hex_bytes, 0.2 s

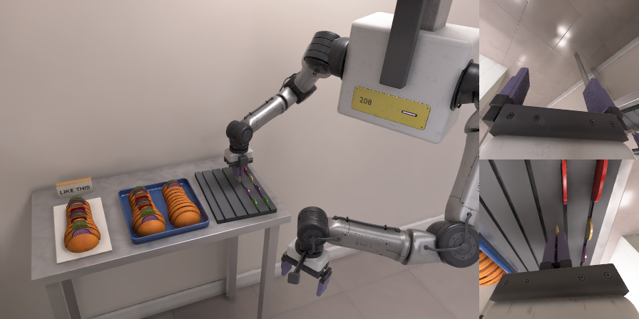R 24 855 1310, 0 100 0, 90 0 43, 2. L 196 811 755, 0 100 0, -79 0 62, 94. Camera 917, 2 52 85, 100 -4 0

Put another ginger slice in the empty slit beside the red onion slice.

8315E579F7FF8024BCF7B800800800800800800000
